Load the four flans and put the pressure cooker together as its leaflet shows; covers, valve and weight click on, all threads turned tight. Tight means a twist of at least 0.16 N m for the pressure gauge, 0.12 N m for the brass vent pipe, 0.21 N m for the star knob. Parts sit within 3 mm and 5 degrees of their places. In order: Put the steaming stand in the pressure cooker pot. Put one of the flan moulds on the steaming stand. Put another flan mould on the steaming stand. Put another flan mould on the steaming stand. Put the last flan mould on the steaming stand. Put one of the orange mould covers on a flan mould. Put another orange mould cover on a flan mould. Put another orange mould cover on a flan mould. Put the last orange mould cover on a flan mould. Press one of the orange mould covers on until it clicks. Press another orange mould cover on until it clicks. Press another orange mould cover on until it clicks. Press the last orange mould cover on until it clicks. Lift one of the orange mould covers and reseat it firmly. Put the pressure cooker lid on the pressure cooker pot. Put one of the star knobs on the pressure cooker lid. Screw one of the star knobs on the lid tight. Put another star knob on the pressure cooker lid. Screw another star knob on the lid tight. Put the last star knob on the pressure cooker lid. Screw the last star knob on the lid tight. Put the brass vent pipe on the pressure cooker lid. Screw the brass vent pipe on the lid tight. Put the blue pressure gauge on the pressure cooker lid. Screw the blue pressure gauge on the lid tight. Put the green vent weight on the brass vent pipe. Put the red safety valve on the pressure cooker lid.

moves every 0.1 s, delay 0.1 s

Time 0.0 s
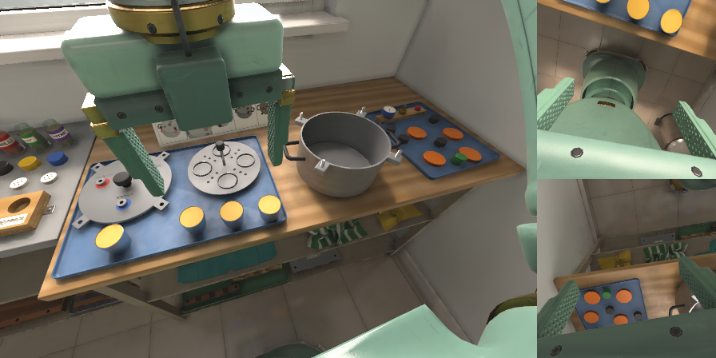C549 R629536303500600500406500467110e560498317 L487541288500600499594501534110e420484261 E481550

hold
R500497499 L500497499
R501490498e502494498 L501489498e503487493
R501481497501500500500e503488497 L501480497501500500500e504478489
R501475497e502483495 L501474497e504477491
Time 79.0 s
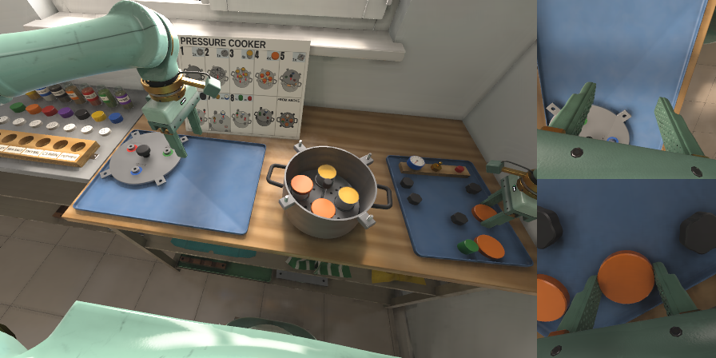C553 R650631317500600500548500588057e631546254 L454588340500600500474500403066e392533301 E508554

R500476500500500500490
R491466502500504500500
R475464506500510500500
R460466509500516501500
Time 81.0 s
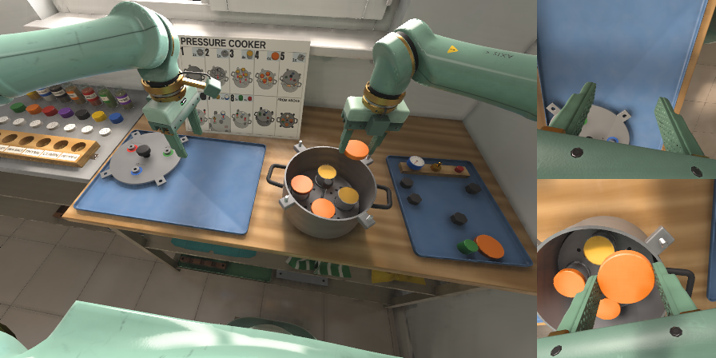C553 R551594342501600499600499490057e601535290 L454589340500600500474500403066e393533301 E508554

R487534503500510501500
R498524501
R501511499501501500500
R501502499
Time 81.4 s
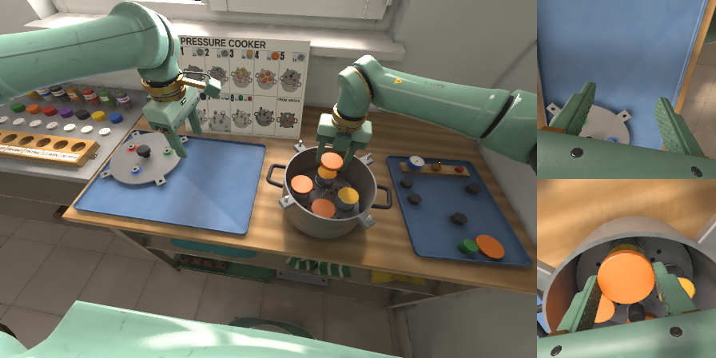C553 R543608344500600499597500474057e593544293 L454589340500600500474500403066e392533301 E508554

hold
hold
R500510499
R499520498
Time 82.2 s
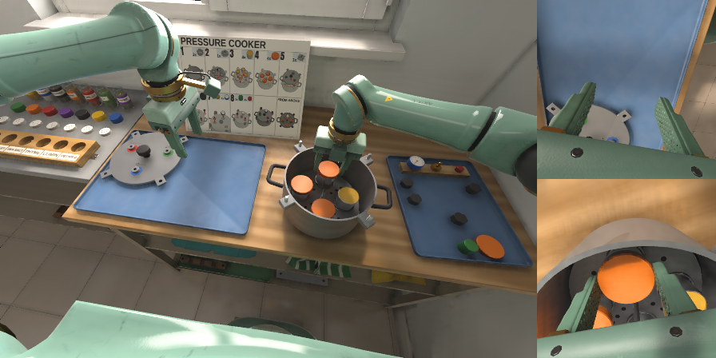C553 R543616343500600500597500474057e593549293 L454589340500600500474500403066e393533301 E508554

R501508499
hold
hold
R500503500500500500514
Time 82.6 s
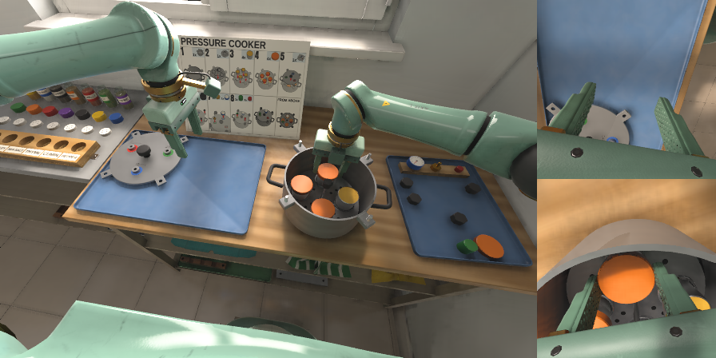C553 R543618343500600500597500474057e593550293 L454589340500600500474500403066e393533302 E508554

hold
hold
R500499499
R500496499
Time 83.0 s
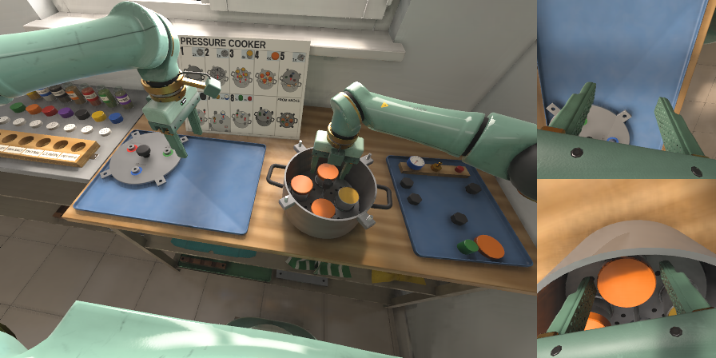C553 R543619343500600500597499474071e592550293 L454589340500600500474500403066e392533301 E508554

R500482499
R501467500
R501456500
R502453498
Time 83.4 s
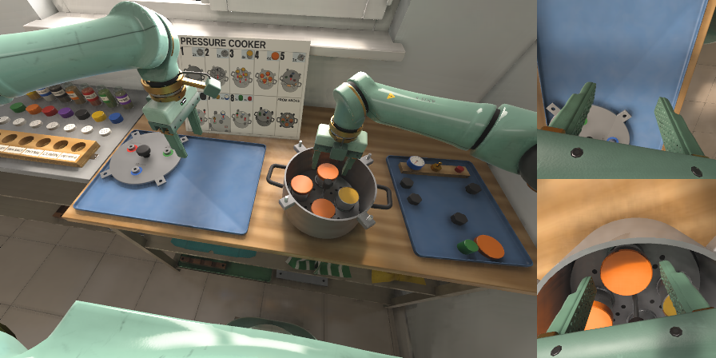C553 R543611343500600500597500474071e594546293 L454589340500600500474500403066e392533301 E508554

R512462493500501500500
R525475487500502500500
R540488480499503500500
R550497474499503500500
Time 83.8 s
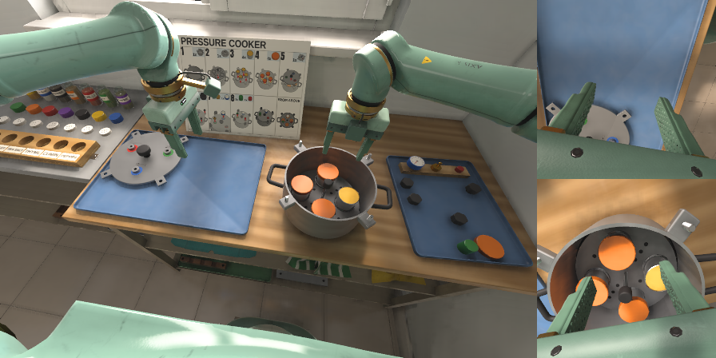C553 R548596341500600501596500473071e600537290 L454589340500600500474500403066e393533301 E508554

R553503473500503500500
R554506472500504500500
R553508472499504500500
R553509472499503499500
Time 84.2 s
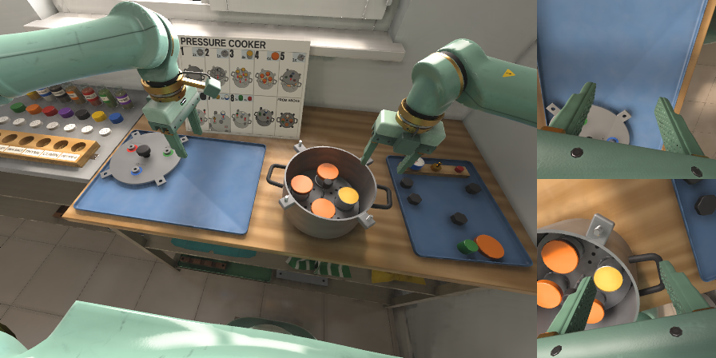C553 R570596329500600501595501468071e618536275 L454589340500600500474500403066e392533301 E508554

R554509472499503499500
R553509473500504500500
R553509472500504500500
R553509473500503499500
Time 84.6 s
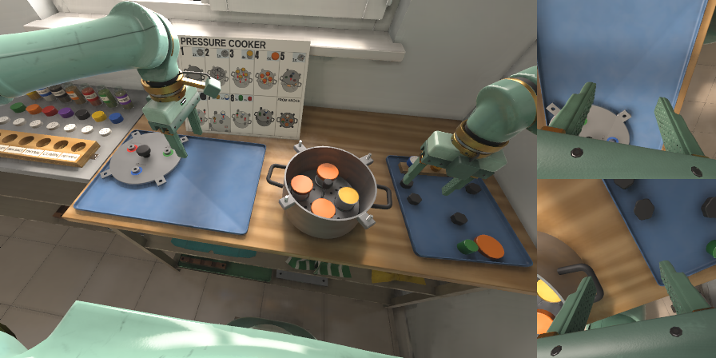C553 R593600318499600500593501463071e631537256 L454589340500600500474500403066e392533301 E508554

R553510473499503499500
R553511473499504499500
R551514473500504500500
R550517475500504500500
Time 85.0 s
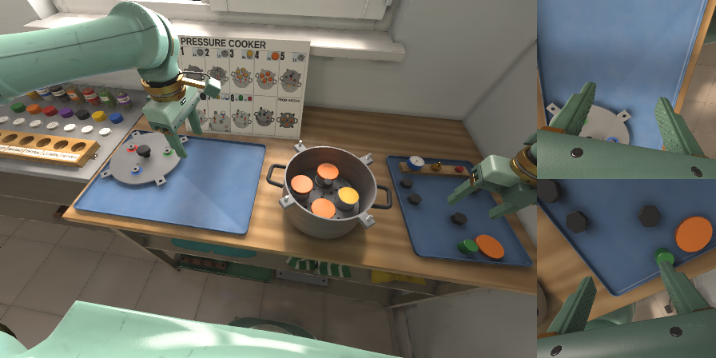C553 R616604306500600499591500458071e637538238 L454589340500600500474500403066e392533301 E508554

R546524476500504499500
R540529480500503499500
R525529487500502499500
R511524494500502500500
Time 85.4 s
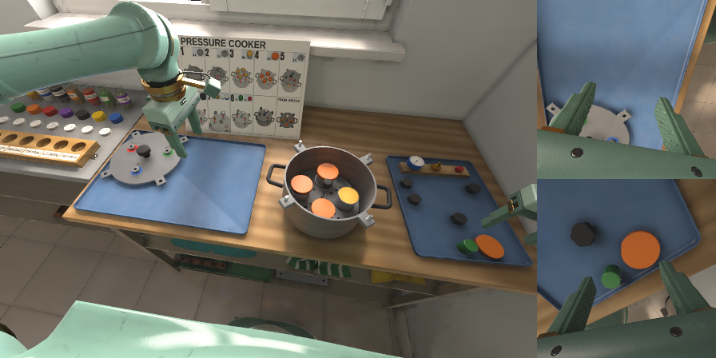C553 R636614296500600499589500454071e638539227 L454589340500600500474500403066e392533301 E508554

R503514498
hold
R499500500501500499500
R499499500
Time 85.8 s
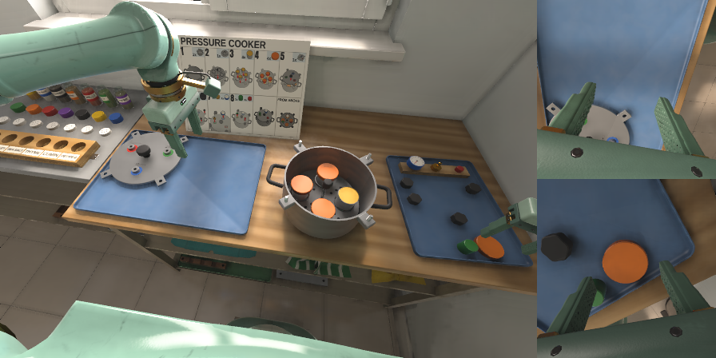C553 R639621294499600499588500452071e638540227 L454589340500600500474500403066e392533301 E508554

hold
R500501500
R500511501
R500520501
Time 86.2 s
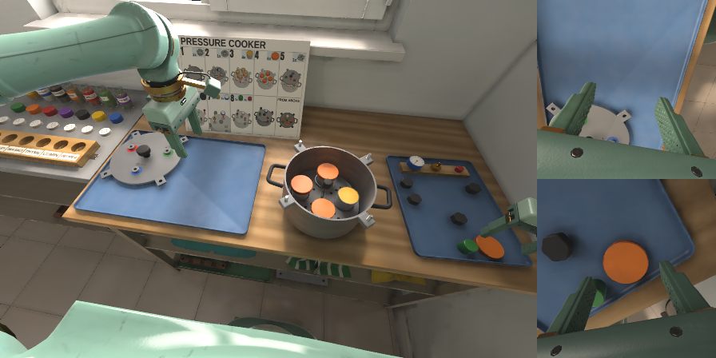C553 R639621294500600500588500452071e638540227 L454589340500600500474500403066e392533301 E508554

R500522501
R500519500
R500511499
hold
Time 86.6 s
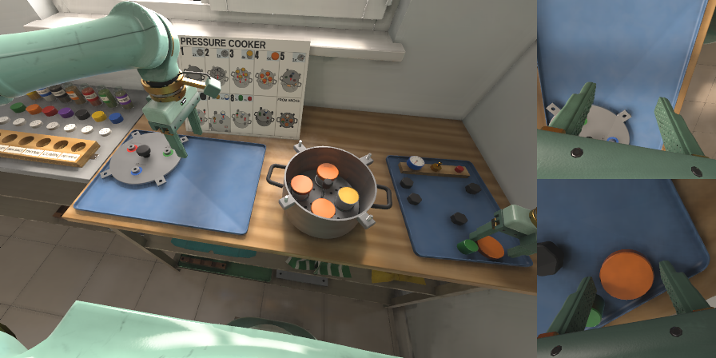C553 R639630295500600500588500452071e638542230 L454589340500600500474500403066e392533301 E508554

hold
R500499500
R500499500500500500460
R500500500500500500460
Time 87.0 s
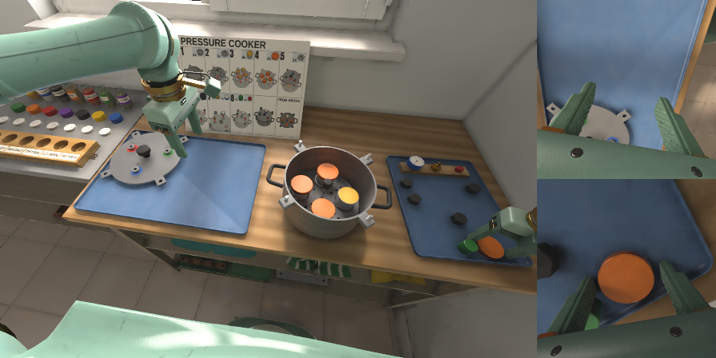C553 R639631295500600500588500452070e638543231 L454589340500600500474500403066e392533301 E508554

R500500500500500500460
R500499500500500500490
R500497500500500500490
R500482500500501500490
R497466500500503500500
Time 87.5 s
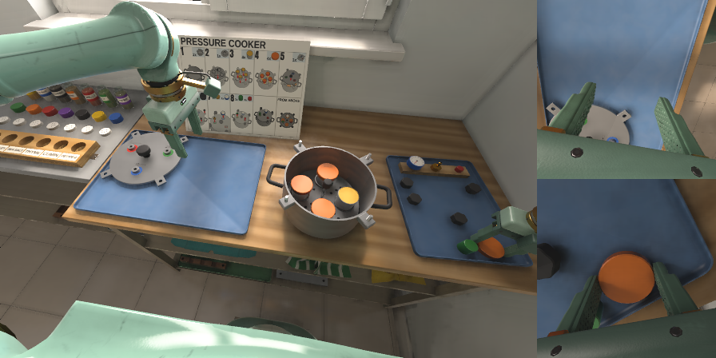C553 R639631295500600500588500452058e638543231 L454589340500600500474500403066e392533301 E508554

R483457505500511500500
R467456511499520501500
R454463516499524501500
R445472518499524500500e498496524
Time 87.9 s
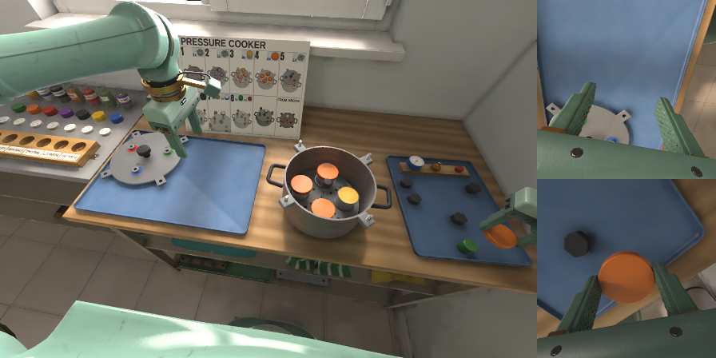C553 R632614298500600500579500438058e638539228 L454589340500600500474500403066e392533302 E508554

R441479519499524500500
R441482520499524501500
R440485521499524501500
R440486521500524501500
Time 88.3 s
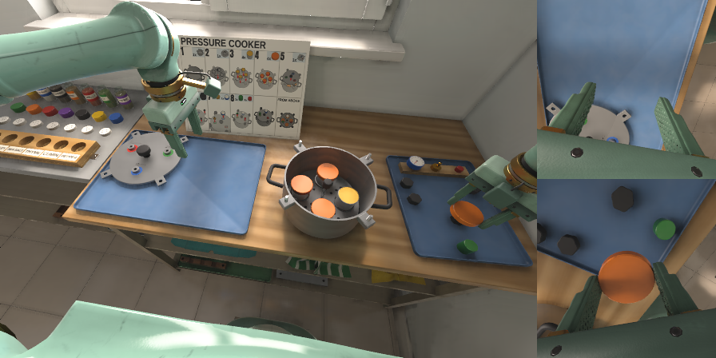C553 R607604306501600500551500414058e636539241 L454589340500600500474500403066e393533302 E508554

R439487520500525501500
R439488520500525500500e477501549
R439491521500524500500
R439495521500524501500
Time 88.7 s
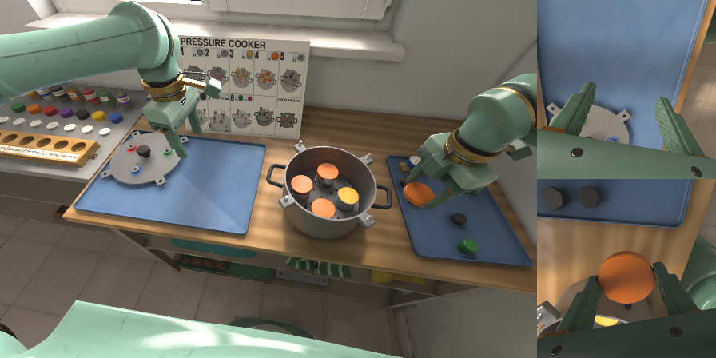C553 R581598315501600500516500401058e628540261 L454589340500600500474500403066e392533302 E508554

R443506519500524501500
R451517516500522501500
R470525510500515501500
R489526504500508501500
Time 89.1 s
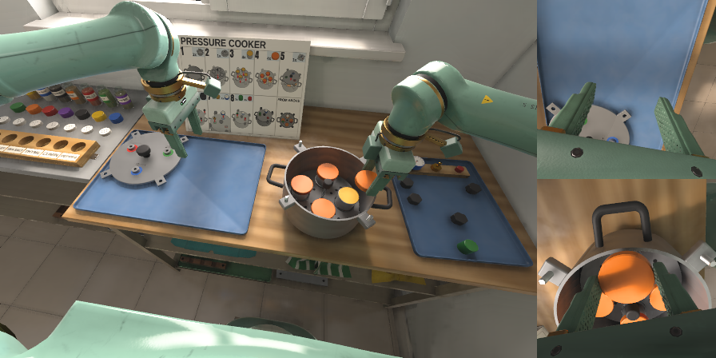C553 R557601324501600499482499402058e614545279 L454589340500600500474500403066e393533301 E508554

R499517500
R501506499501501500500
hold
hold
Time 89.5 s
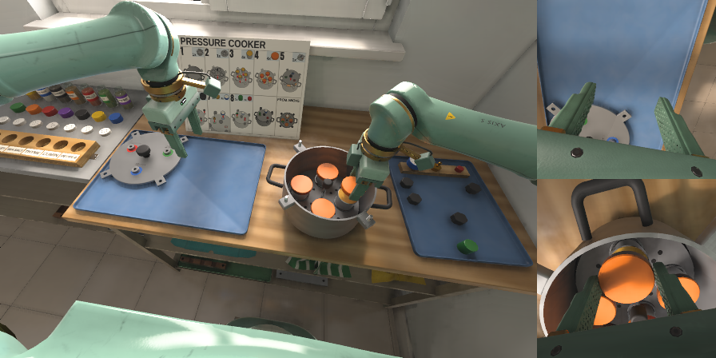C553 R554608325500600500474500403058e611550281 L454588340500600500474500403066e392533301 E508554

R500510498
R499519498
R499517498
R500510499
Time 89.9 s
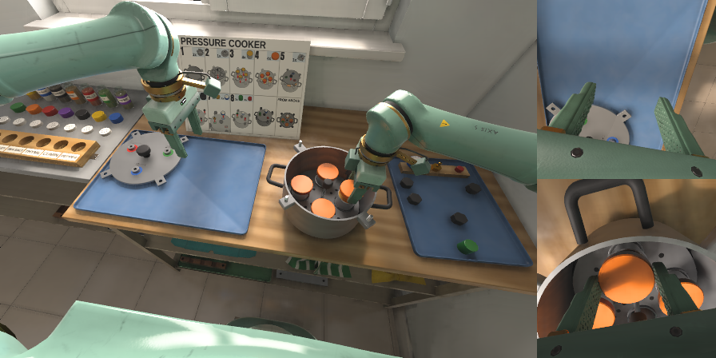C553 R554612324500600500474500403058e611552280 L454589340500600500474500403066e392533301 E508554

R500507499
R500506500
R500504501
R501502501
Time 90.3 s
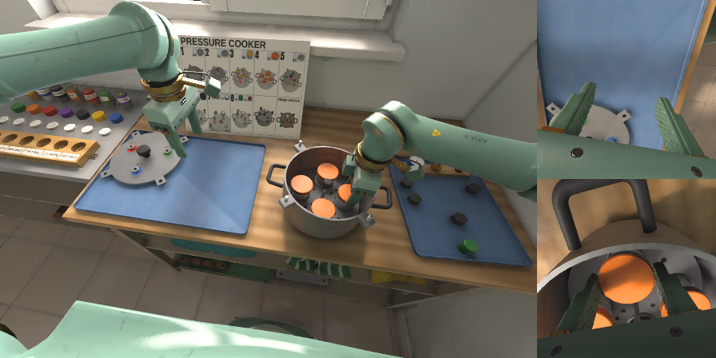C553 R554616324500600500474500403058e610554280 L454589340500600500474500403066e392533301 E508554

R501502500
R500503500
R500504499
hold
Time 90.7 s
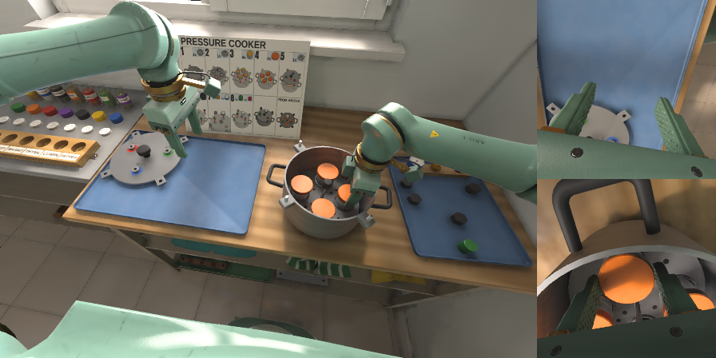C553 R554617325500600500474500403058e610555280 L454589340500600500474500403066e393533302 E508554

hold
R500503500499500500513
hold
hold
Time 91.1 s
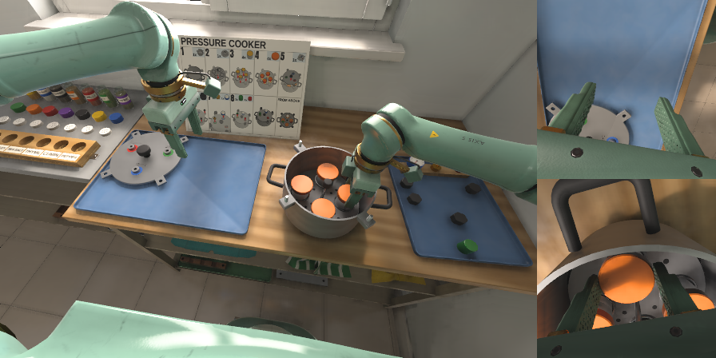C553 R554617325500600500474500403063e610555280 L454589340500600500474500403066e393533302 E508554

R500500499
R500498499
R500492499
R500487499
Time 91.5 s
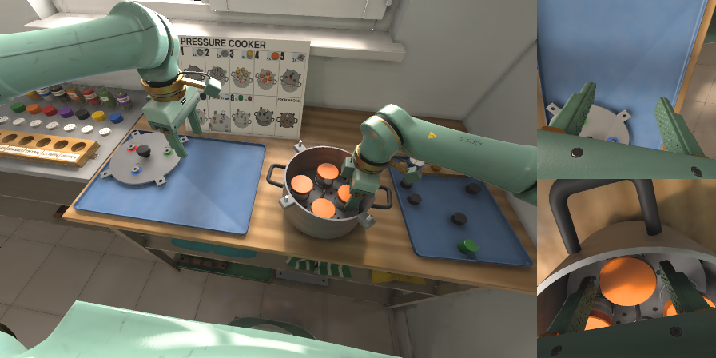C553 R554618325500600500475500403071e610555280 L454588340500600500474500403066e393533302 E508554

R500486500
R500488500
R500493499
hold
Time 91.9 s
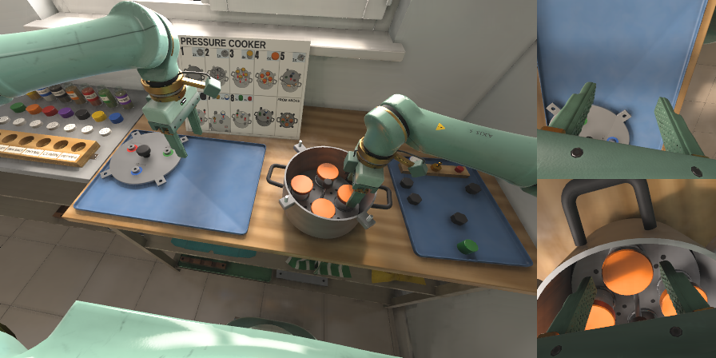C553 R554613325500600500474500403071e611552281 L454589340500600500474500403066e393533301 E508554

hold
R500499500
R499499502500500500460
R494500511500500500460
R487501522500500500460
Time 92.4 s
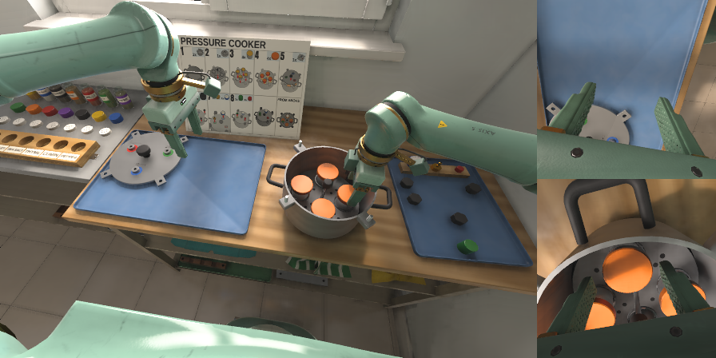C553 R554612325500600500474500403059e610552281 L454589340500600500474500403066e392533301 E508554

R481501532500500500469
R478501535
R481501530
R487502523
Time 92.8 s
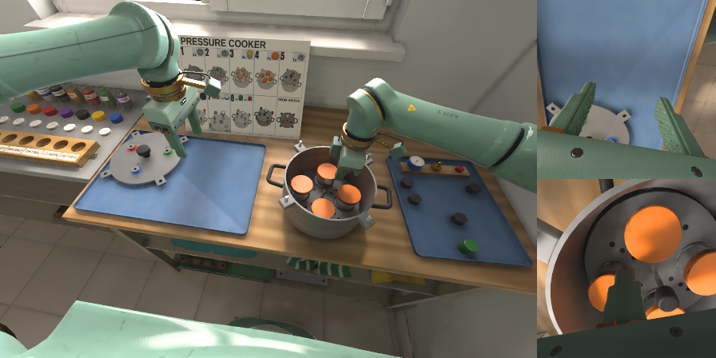C553 R547613337500600499474499403000e599552289 L454589340500600500474500403066e393533301 E508554

R493505512
R498509504
R500512500
R500511500
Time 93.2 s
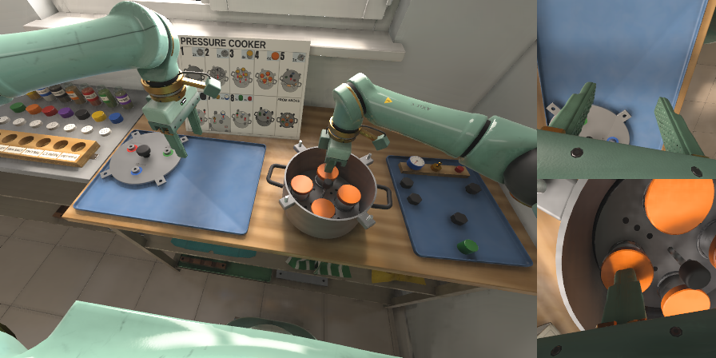C553 R543615343500600499475499403000e593553292 L454589340500600500474500403066e393533301 E508554

R501512499
hold
hold
hold
R500501499
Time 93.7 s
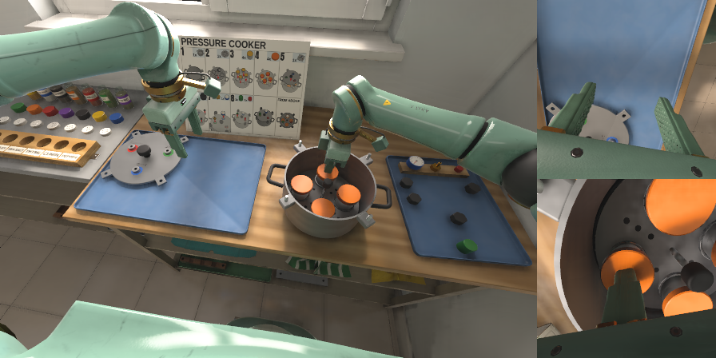C553 R543615344501600500474500403000e593553293 L454589340500600500474500403066e393533302 E508554

R498493498
R489491493
R478493486
R468497480
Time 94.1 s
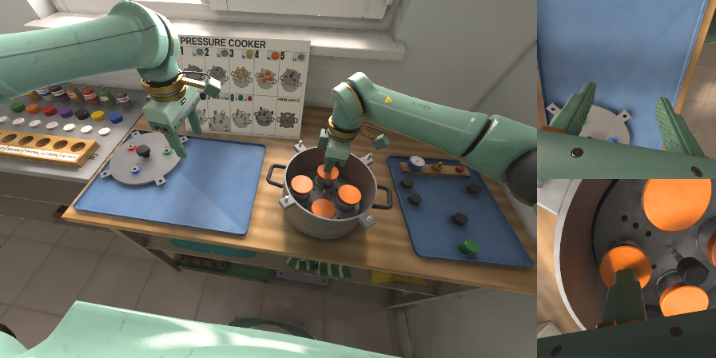C553 R541613342500600500474500403000e592552292 L454589340500600500474500403066e392533301 E508554

R464499479
R469499482
R477500486
R488505491
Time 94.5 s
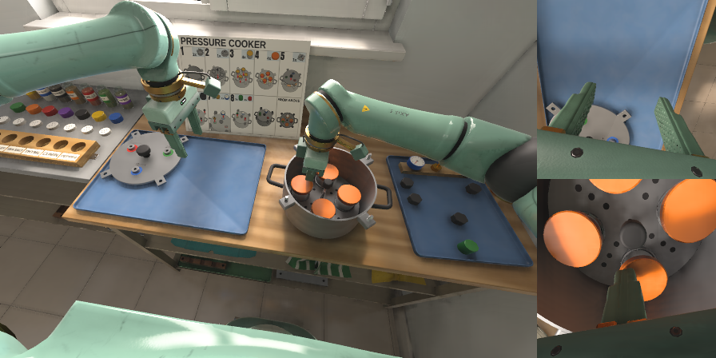C553 R527613334501600500474500403000e587553294 L454589340500600500474500403066e393533301 E508554

R496510497
R500511500
R500510500
hold
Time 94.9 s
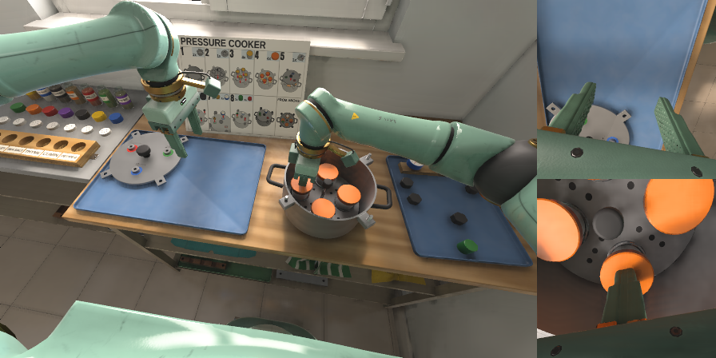C553 R524615333500600500474500403000e585555295 L454588340500600500474500403066e392533302 E508554

R500510499
hold
hold
R500511500
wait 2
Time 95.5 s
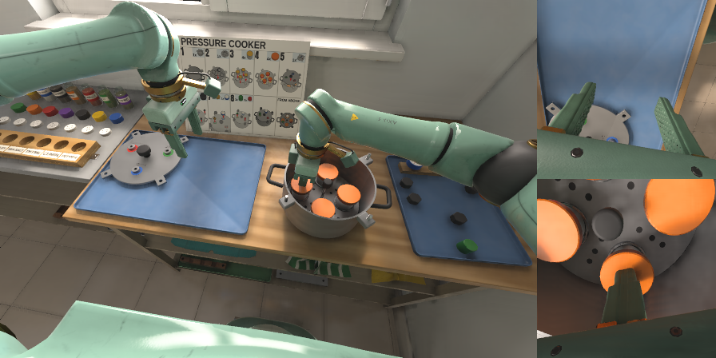C553 R524616333501600500474500403000e585556295 L454589340500600500474500403066e393533302 E508554

hold
R500502500
R501495498
R507493489
R514494477
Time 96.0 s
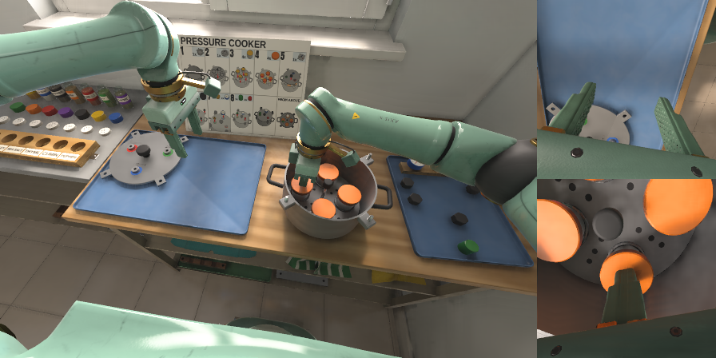C553 R524614331501600500475500403000e585555294 L454589340500600499474500403066e393533301 E508554

R519498467
R521499464
R519499469
R514500477
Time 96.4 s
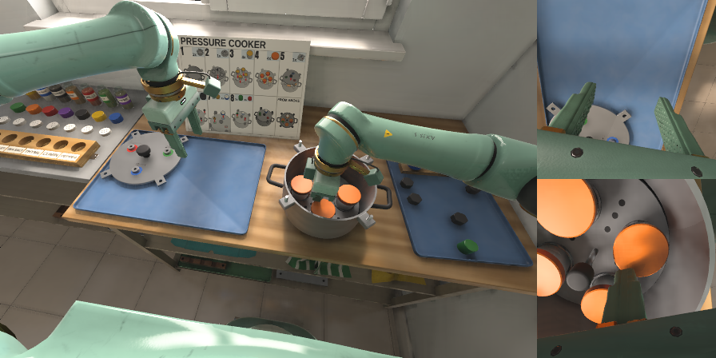C553 R532613318500600500475500403000e597555289 L454588340500600500474500403066e392533301 E508554

R507505487
R502510495
R500512499
R500512500
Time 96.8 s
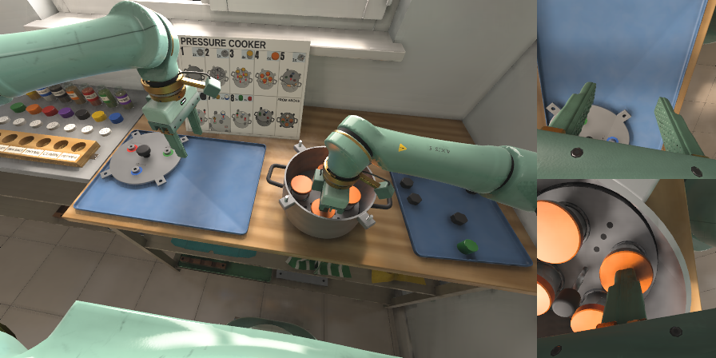C553 R535615314500600500474500403000e602557286 L454588340500600500474500403066e392533302 E508554

R500513500
hold
hold
R500502500
R502493501
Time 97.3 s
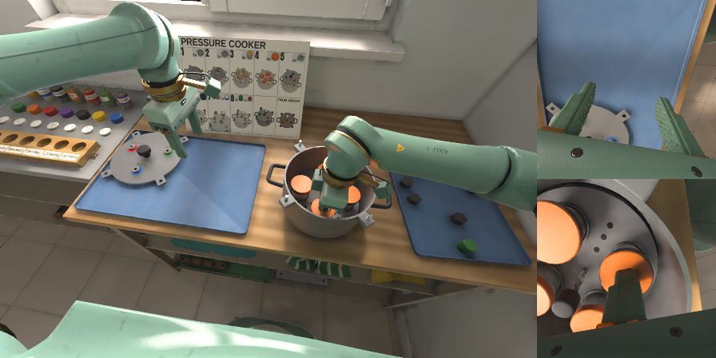C553 R535616314500600500474500403000e601557287 L454589340500600500474500403066e393533302 E508554

R511492506
R522494512
R531498518 L500499499
R536499521
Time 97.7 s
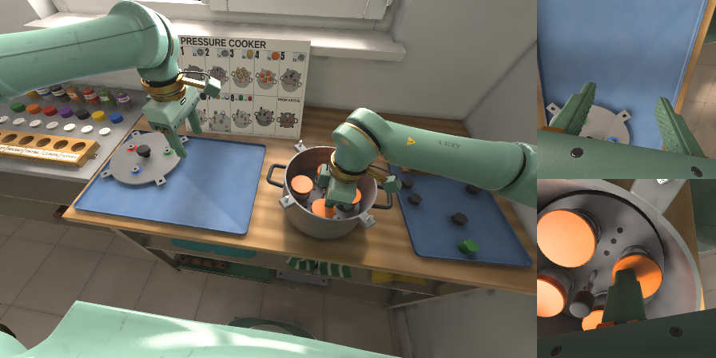C553 R540613317500600500474500403000e604555285 L454588340500600500474500403066e393533302 E508554

R531499517
R523500512
R511505506
R503510502
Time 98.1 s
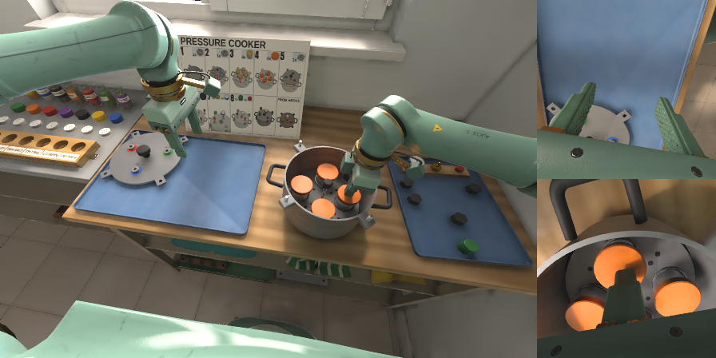C553 R553613324500600499474499403000e610553281 L454588340500600500474500403066e392533301 E508554

R500512500
R500511499
R500512499
hold
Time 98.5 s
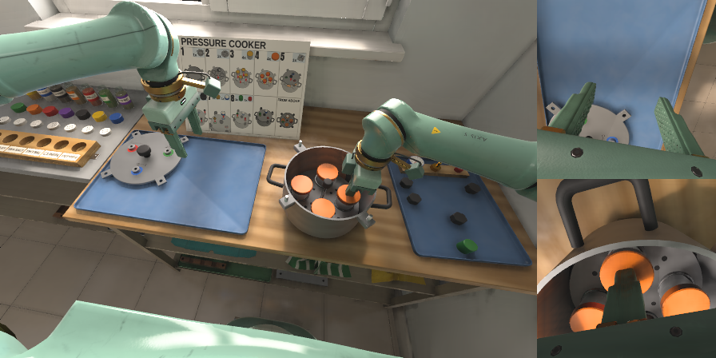C553 R554616325500600500474500403000e610554281 L454588340500600500474500403066e393533302 E508554

hold
hold
R500491499
R499472500500497500500
R497464504501483501500
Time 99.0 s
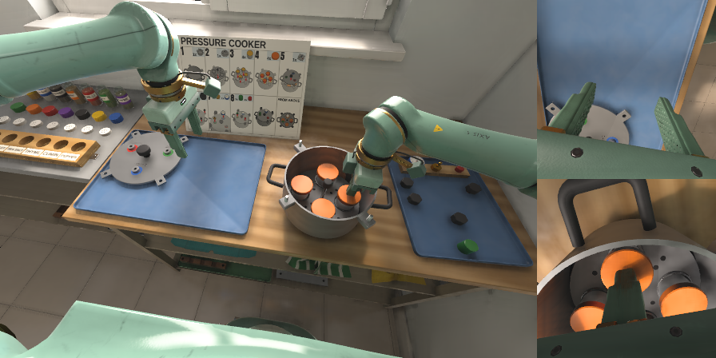C553 R554612324500600500475500403000e610553280 L454589340500600500474500403066e392533301 E508554

R494470508500467500500
R490482517500457500500
R486492525500453500500
R483499529501450501500
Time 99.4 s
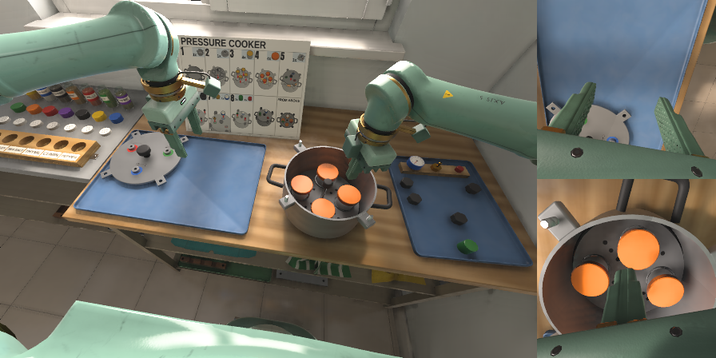C553 R550602330500600500525499403000e608544285 L454588340500600500474500403066e392533301 E508554

R483505528501450501500
R486513524501452500500
R489518518501456500500
R494519510501465501500
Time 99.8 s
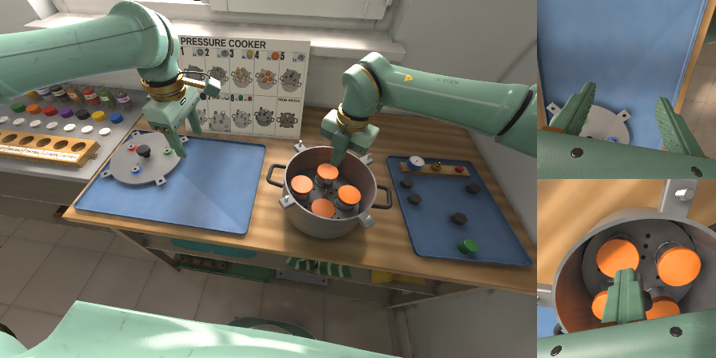C553 R544605342501600499584499445000e597540292 L454588340500600500474500403066e393533301 E508554

R498516503501475501500
R500509500501486500500
hold
hold
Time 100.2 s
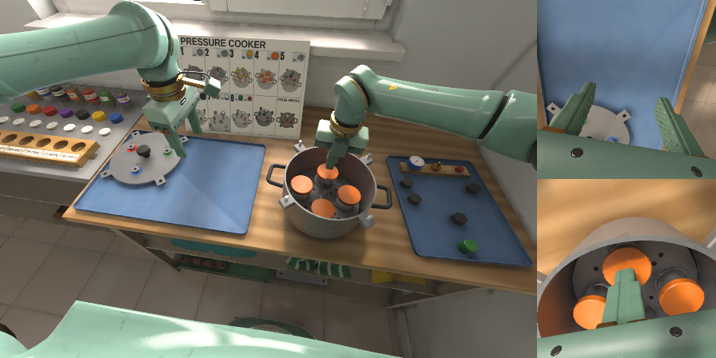C553 R543611344501600499597499475000e593542294 L454588340500600500474500403066e392533301 E508554

hold
R500500499500500501540
R500500499500500501540
R500500499500500500540
R500500500500500500540
